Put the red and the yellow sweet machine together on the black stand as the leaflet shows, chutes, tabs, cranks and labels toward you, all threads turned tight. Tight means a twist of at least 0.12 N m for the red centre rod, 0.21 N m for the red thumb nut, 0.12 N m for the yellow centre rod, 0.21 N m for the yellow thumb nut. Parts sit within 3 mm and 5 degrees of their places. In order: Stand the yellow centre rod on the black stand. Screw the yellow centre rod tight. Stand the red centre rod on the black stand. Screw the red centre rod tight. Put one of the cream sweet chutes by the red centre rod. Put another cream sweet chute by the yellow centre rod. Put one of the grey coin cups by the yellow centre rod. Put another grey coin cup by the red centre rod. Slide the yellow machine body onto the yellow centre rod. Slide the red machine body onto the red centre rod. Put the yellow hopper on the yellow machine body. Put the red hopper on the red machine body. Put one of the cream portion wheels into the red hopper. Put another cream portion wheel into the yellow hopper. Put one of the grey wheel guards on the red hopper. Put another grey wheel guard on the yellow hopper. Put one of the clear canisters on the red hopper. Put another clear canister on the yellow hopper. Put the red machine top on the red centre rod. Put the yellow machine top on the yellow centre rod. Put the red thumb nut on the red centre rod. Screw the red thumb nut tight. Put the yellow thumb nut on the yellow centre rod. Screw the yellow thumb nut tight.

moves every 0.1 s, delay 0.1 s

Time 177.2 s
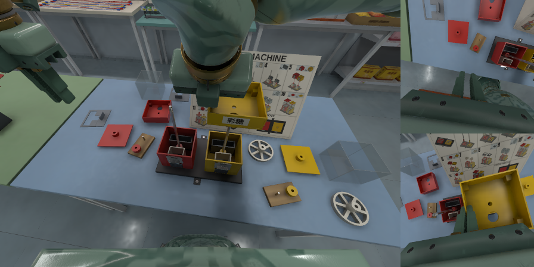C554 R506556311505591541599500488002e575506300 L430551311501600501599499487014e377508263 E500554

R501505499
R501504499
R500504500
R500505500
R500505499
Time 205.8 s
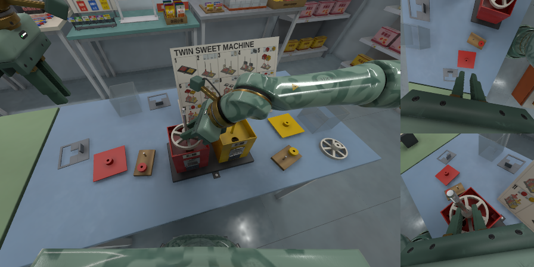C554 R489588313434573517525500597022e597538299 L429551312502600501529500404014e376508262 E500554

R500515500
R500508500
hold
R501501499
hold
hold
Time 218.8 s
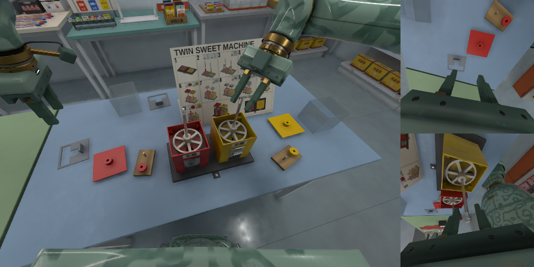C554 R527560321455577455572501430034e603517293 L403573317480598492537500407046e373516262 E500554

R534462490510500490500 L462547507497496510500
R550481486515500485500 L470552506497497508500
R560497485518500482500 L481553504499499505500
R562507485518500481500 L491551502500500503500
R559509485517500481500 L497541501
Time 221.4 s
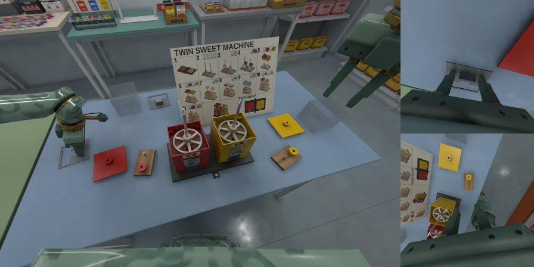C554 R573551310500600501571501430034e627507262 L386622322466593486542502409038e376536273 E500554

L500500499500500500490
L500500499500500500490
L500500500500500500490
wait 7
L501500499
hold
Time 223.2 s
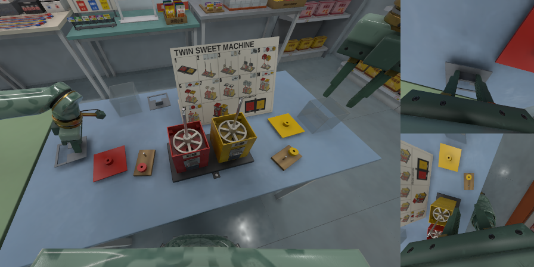C554 R573551310500600501571501430034e627507262 L386616322467593487542502409035e375533271 E500554

R500500499 L522445496499511501500
L535450494499517501500
L547458493498522501500
L554465492498526501500
L557469492498527501500
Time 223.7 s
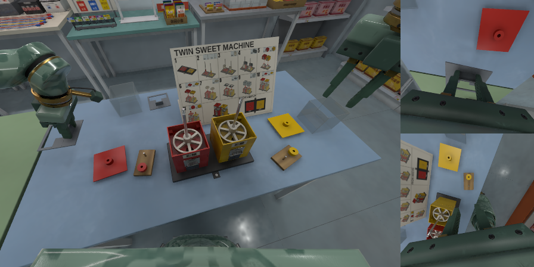C554 R573551310500600501571501430034e627507262 L401590320463593495518502402035e376520269 E500554

L557471492498527501500
L558471492498528501500
L558471492498528501500
L559471492499528501500
L559471492499527501500
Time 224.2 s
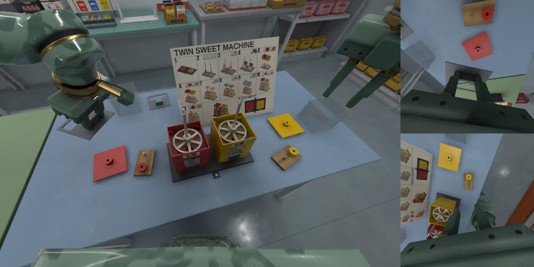C554 R573551310500600501571501430034e627507262 L433573316462592513466499406035e389507280 E500554

L560471492499527501500
L560471492499528501500
L560471492499528501500
L561471492500528501500
L563476492500529501500
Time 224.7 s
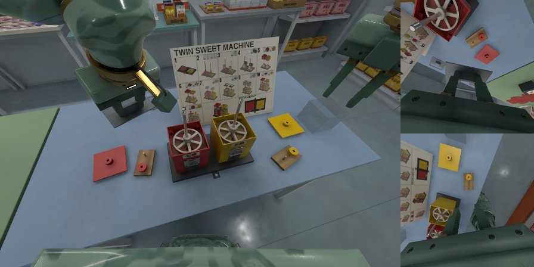C554 R573551310500600501571501430034e627507262 L465557312471591530424497435035e411494287 E500554

L561486492500528501500
L547511494500521500500
L530535496500513499500
L514546498500507499500
L505546498
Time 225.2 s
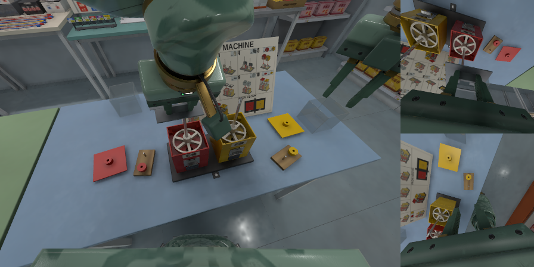C554 R573551310500600501571501430034e627507262 L493560308484590540404495472035e433494295 E500554

L502545498
L502543498
L501537499
L500527499
L500514499
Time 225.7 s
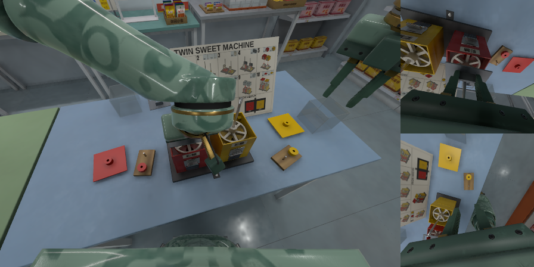C554 R573551310500600501571501430034e627507262 L493581308484590540404495473035e437504300 E500554

hold
L500500499
hold
hold
L500501499500501499500
L501503497
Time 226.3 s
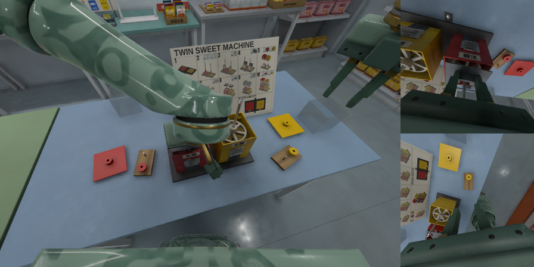C554 R573551310500600501571501430034e627507262 L494585308485590540404495473035e438507302 E500554

L501504497
L501504498
L502504499500500499500
L502503499499500498500
L501502499498500497500
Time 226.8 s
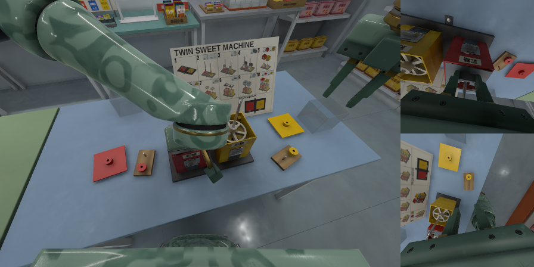C554 R573551310500600501571501430034e627507262 L494588307486591540404497474035e439508302 E500554

L500502499498500497500
L500503499498500497500
L500504499498500497500
L500504500
L499505500499500499500
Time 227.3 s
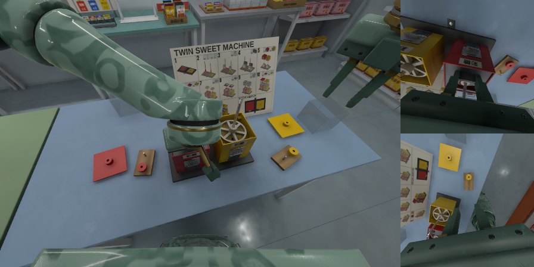C554 R573551310500600501571501430034e627507262 L494590307491593537404501474035e435511303 E500554

L499505500499500499500
L499505499
hold
hold
L500500500
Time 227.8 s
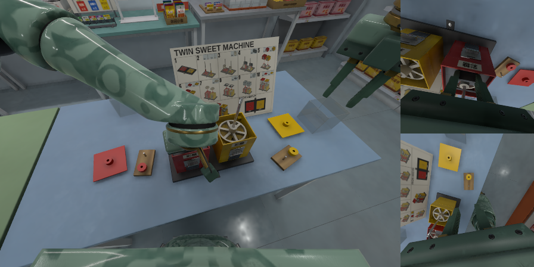C554 R573551310500600501571501430034e627507262 L494592307492593536404502474035e434513304 E500554

hold
L500500500499500500511
hold
L500498499500500500500
L499487499
L499474499e492487496
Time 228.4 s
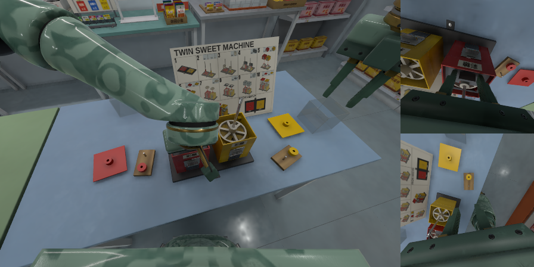C554 R573551310500600501571501430034e627507262 L494591307492593536404501474046e434513303 E500554

L500460499
L500449499
L499441499
L498439500500498500500
L495441506498491500500
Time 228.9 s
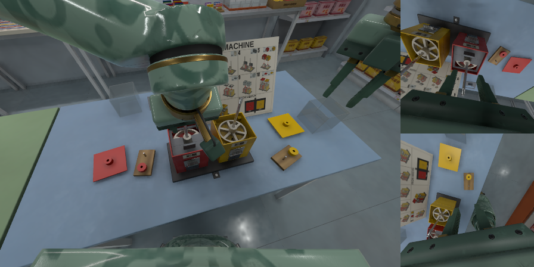C554 R573551310500600501571501430034e627507262 L494565307492593536404502474046e429500297 E500554

L491449513496483499500
L486474521494471497500
L482500528493462495503
L480517533493458494500
L480523533494457493500e489529515
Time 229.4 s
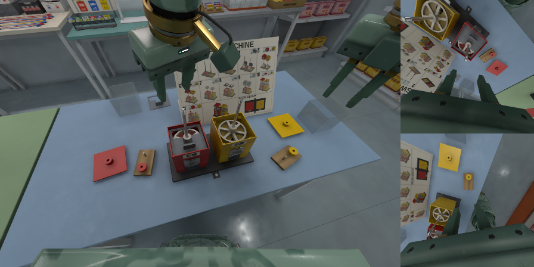C554 R573551310500600501571501430034e627507262 L487551317485597520427503431049e425493292 E500554

L482525532495457491500e487531514
L483525533497458491500e485531511
L483525534499458491500e484529508
L483525534500458490500e483530506
L483525535502458490500
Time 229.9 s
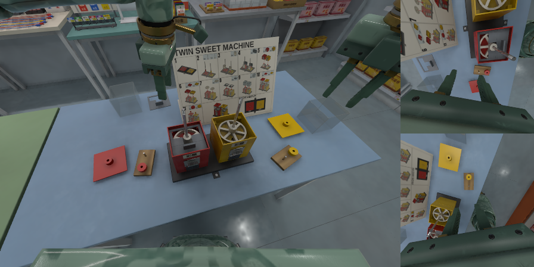C554 R573551310500600501571501430034e627507262 L477565336494600501500501400049e418509299 E500554

L483525537504458490503
L484524538506458490500
L483524538507458491500
L482524539508458493500
L482524539509457494500
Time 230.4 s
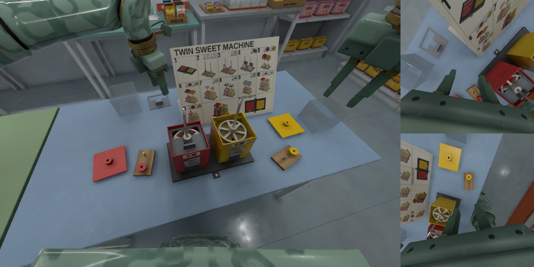C554 R573551310500600501571501430034e627507262 L467578356509599510572500431052e410524300 E500554

L481524540510457495500
L480524540511458496500
L480526539512458498500
L480530538511459500500
L484538531509467501500
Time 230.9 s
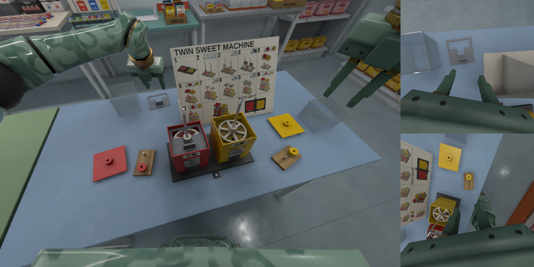C554 R573551310500600501571501430034e627507262 L455592377499595531600499505052e412536302 E500554

L489543522507477501500
L494537512505488501500
L499526504503496501500
L501513501502499500500
L501504500
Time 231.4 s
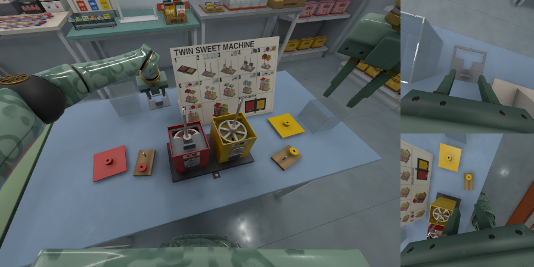C554 R573551310500600501571501430034e627507262 L450611385488593536594499535052e421547304 E500554

hold
hold
L500511499
L500522500501501501500
L501524500
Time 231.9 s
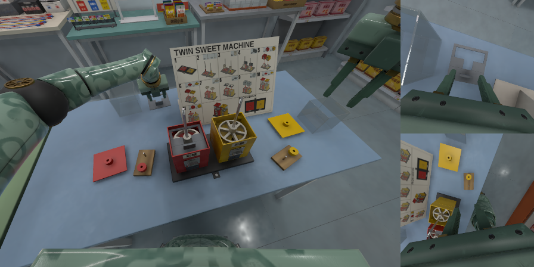C554 R573551310500600501571501430034e627507262 L450615385488592537594499534052e421549304 E500554

L500518500
L500509499
L500502499
hold
L500500500500500500460
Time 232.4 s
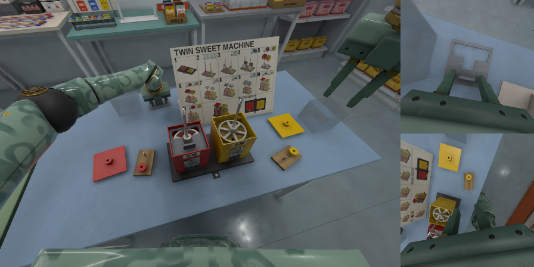C554 R573551310500600501571501430034e627507262 L450621386487592537594499534052e423554303 E500554

L500500500500500500460
L500500500500500499460
hold
L500500499
hold
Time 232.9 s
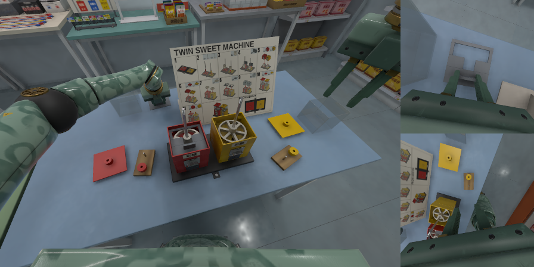C554 R573551310500600501571501430034e627507262 L450621386488592537594499534035e423554303 E500554

hold
L500487499500500500500
L500471499
L499454500
L499444500
L499437499
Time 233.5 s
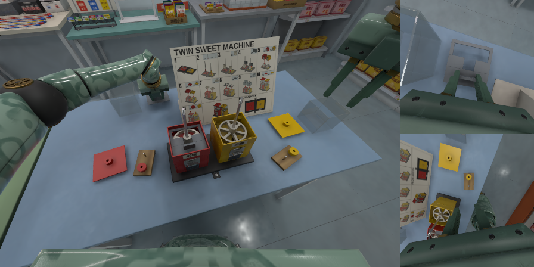C554 R573551310500600501571501430034e627507262 L450607386488592538594498534035e419544304 E500554

L499434499
L499433500
L499433500
L503434497
L509437492500500501500
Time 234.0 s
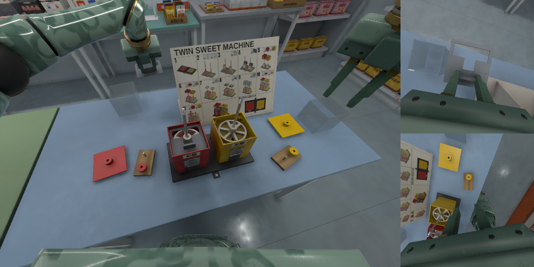C554 R573551310500600501571501430034e627507262 L450571385488592538594498534035e419524303 E500554

L522447483
L536460473500501502500
L546476466
L550488462500501502500
L552494461500502502500
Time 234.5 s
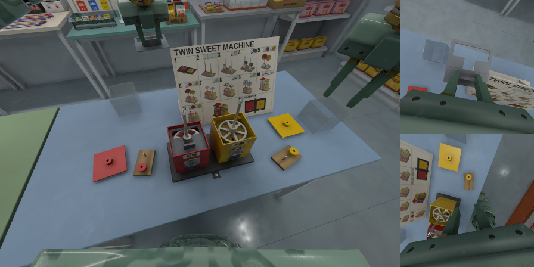C554 R573551310500600501571501430034e627507262 L465550375487591538595500532035e424512301 E500554

L553495461
L553495460500501501500e528493501
L553495461500501501500
L553495461500502501500
L553494461500502502500
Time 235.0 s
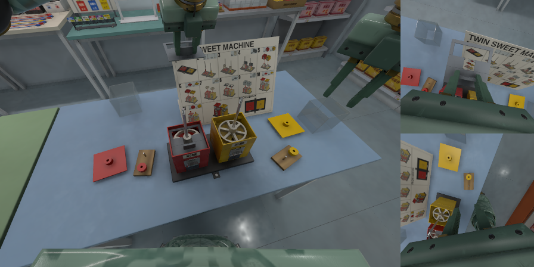C554 R573551310500600501571501430034e627507262 L497546352485591539595503530035e442505301 E500554

L553495461
L551498460501501501500
L543508456501502501500
L534520454
L523532458
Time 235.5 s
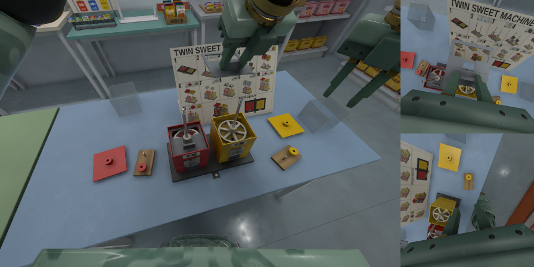C554 R573551310500600501571501430034e627507262 L522546332484590540596505527035e460503297 E500554

L513539466
Re500500500 L505542480e506528509
L501544492
L500545499
L500543500
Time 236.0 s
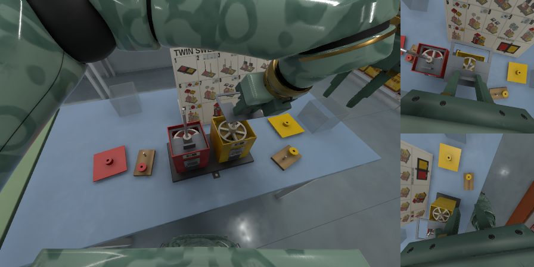C554 R573551310500600501571501430034e627507262 L529568317484590540596506527035e466515300 E500554

L500536499
L500526499
L500514499
L500504499
hold
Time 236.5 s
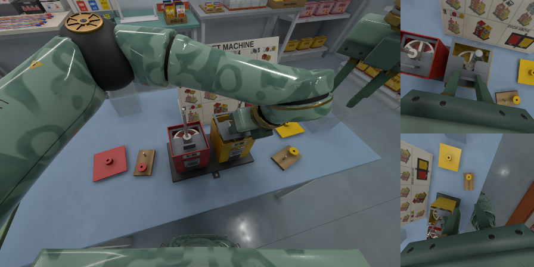C554 R573551310500600501571501430034e627507262 L529585317484590540596506527035e467526302 E500554

hold
L500500500
L500502500501501500500
L501504499
L501504498501501500500
L502503498500501499500
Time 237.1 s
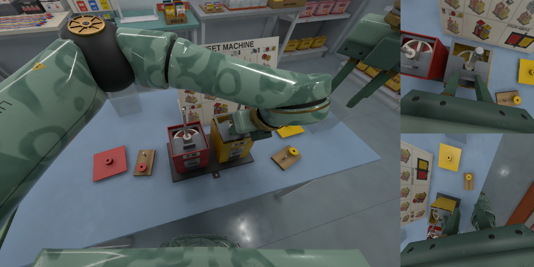C554 R573551310500600501571501430034e627507262 L529586317484590541596505526035e467526302 E500554

L502502498499500498500
L501502499499500497500
L500503499498500497500
L500503499498500497500
L500504499499500497500
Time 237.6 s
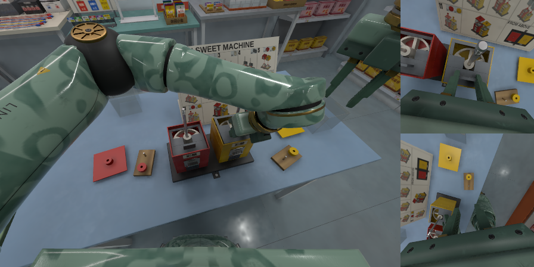C554 R573551310500600501571501430034e627507262 L530588317488591539597502526035e466528303 E500554

L499504500499500498500
L499504500499500499500
L500504500499500499500
L499505500499500499500
L499504500
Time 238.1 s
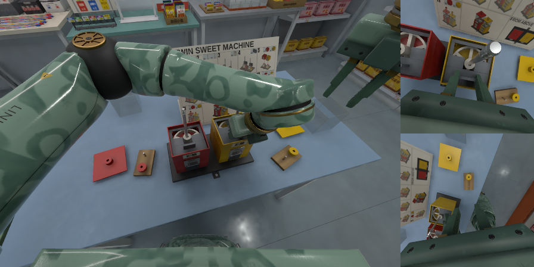C554 R573551310500600501571501430034e627507262 L530591317491592537597499526035e464531304 E500554

hold
hold
hold
L500500499500500500511
L500498499
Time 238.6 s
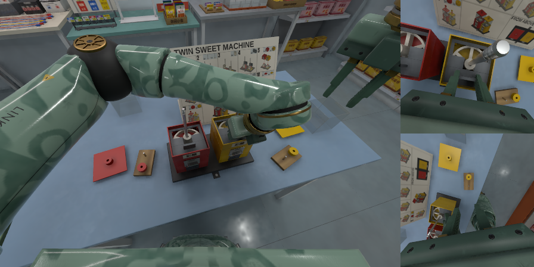C554 R573551310500600501571501430034e627507262 L530592317491592537597499526036e464532304 E500554

L500487500
L499473500
L499458499
L499447499
L500441499e499466493
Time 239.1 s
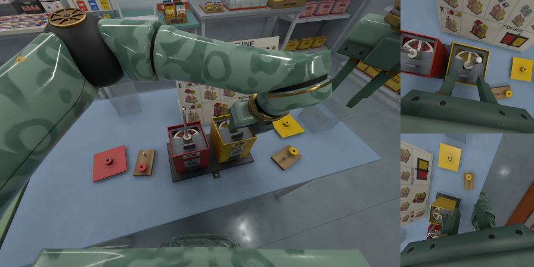C554 R573551310500600501571501430034e627507262 L530578317491592537597499525046e463525303 E500554

L498439500500499500500
L489441504499495500500
L478449509498490500496
L462473516496484499500
L450497523495479498500
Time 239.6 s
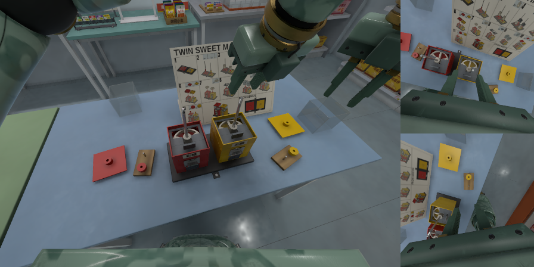C554 R573551310500600501571501430034e627507262 L523547320489593534594498535042e459505299 E500554

L444513526495476498500
L445520525496476497495
L446522524496476497500
L446522524496477497497
L446522524496477496500
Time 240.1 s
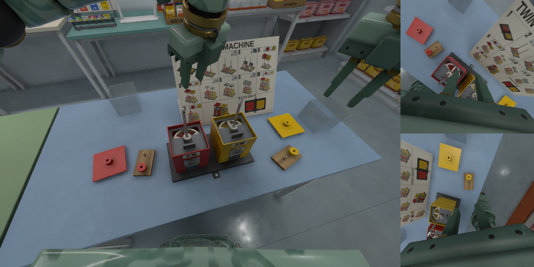C554 R573551310500600501571501430034e627507262 L490557335483597518566498575034e431512303 E500554

L447521524497477496500e462523499
L448521524498476496500
L448521524498476496495
L448521525498477495500
L448520526498477495497
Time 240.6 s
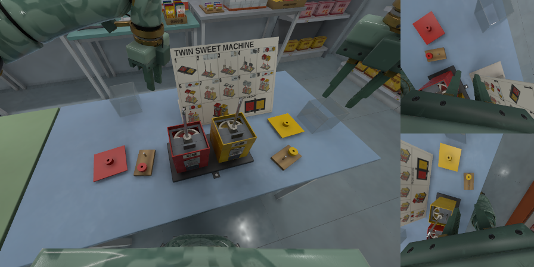C554 R573551310500600501571501430034e627507262 L464568347486599506531499595029e415523302 E500554

L449520526499477495500
L449520526500477495500
L449521526501477495500
L450522526501477495495
L454524524501479495500
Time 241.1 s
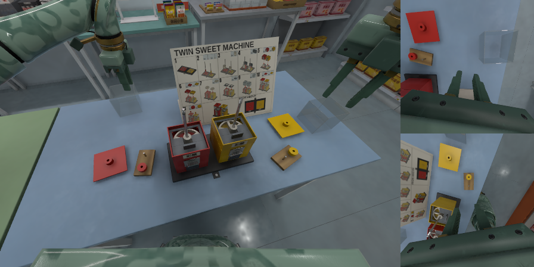C554 R573551310500600501571501430034e627507262 L435580361496600500487500599021e404532298 E500554

L461526521502483496500
L476526514502489498500
L490522507502495500500
L498512503
hold
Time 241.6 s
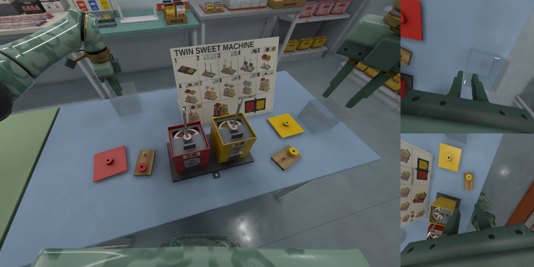C554 R573551310500600501571501430034e627507262 L420594369501600501465499594021e404541298 E500554

L501499500500500500500
hold
hold
hold
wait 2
L500499499
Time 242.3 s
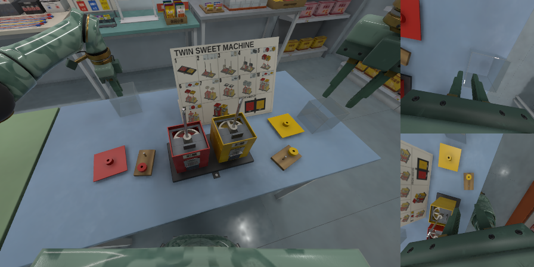C554 R573551310500600501571501430034e627507262 L420594369500600501465499594021e404541298 E500554

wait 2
L499508499
L499518499501501500500
L499523499
L499522499
L500518499
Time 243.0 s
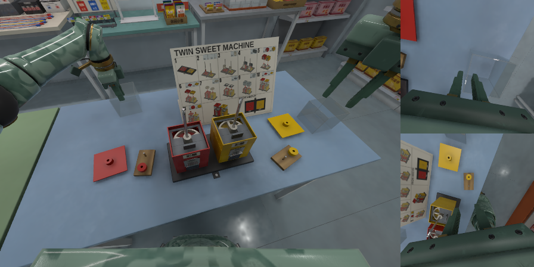C554 R573551310500600501571501430034e627507262 L420600369500600502466499594021e404545297 E500554

L501513500
hold
L500501500
hold
L500500499500500500479
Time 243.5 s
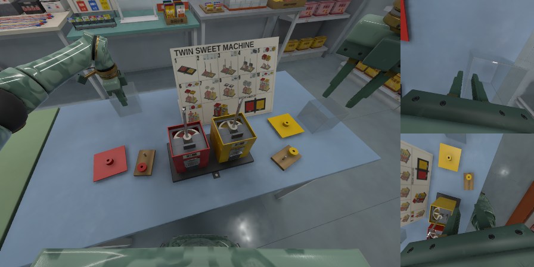C554 R573551310500600501571501430034e627507262 L420606369500600502466499594021e404548297 E500554

hold
hold
hold
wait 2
L500487500
L499472499
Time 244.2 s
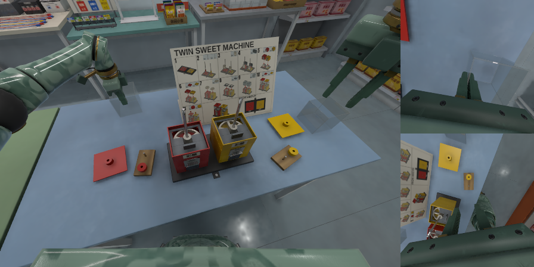C554 R573551310500600501571501430034e627507262 L420606369500600501465499594003e404548297 E500554

L499455499
L499444499
L500437499
L500434499
L501434498500501500500
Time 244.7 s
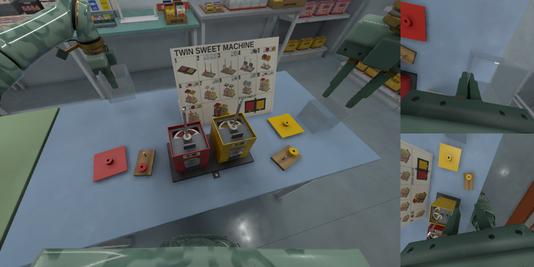C554 R573551310500600501571501430034e627507262 L419582369501600502466499594003e403535297 E500554

L504435495500503500500
L514441485499511501500
L525450474499520501500
L535465464499528501500
L541478457498533501500e488489489
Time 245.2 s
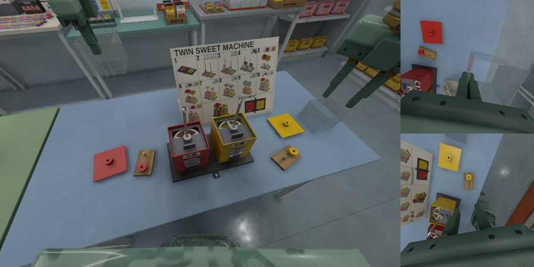C554 R573551310500600501571501430034e627507262 L427548361500600501487499599003e404513294 E500554

L544485454498535501500
L545486455498536501500
L546487454499536502500
L546487454499536502500
L545488454499537502500
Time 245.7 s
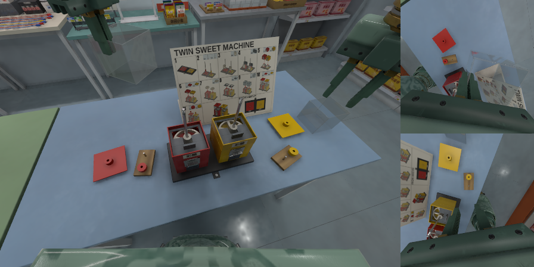C554 R573551310500600501571501430034e627507262 L449541339497600501545501589003e402509291 E500554

L546489455499537502500
L546495456500536502500
L543505458500534501500
L533527468500526501500
L521547480500517500500
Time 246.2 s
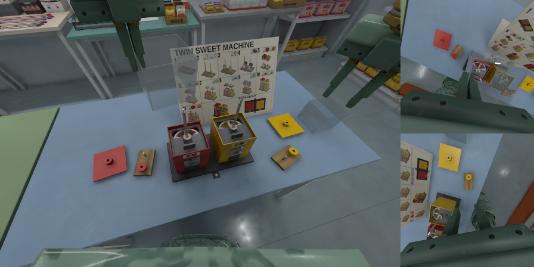C554 R573551310500600501571501430034e627507262 L474538316493600504591504541003e411504294 E500554

L510557490499508499500e501542516
L504555496499503499500e498541512
L502543499e497531507
L501528499e498522504
L500514499e499513502
